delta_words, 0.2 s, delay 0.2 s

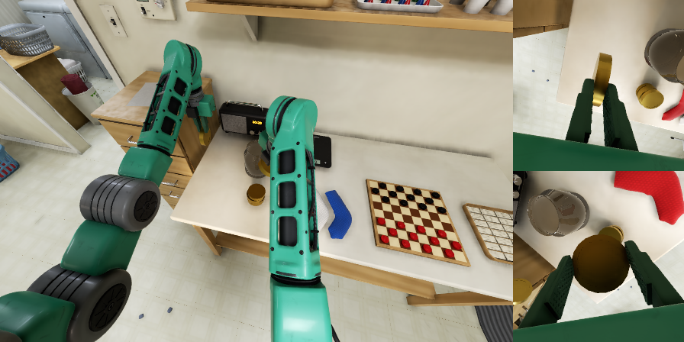R 49 442 360, -7 94 34, 60 31 -74, 66. L -195 453 525, 0 100 0, 99 0 -17, 14. Base. Camera 697, 0 80 60, 100 0 0

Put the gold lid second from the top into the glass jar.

R right 21 up 60 near 7 tipnear 3 cw 8 tipleft 13 close 9 L right 42 down 3 away 2 close 14
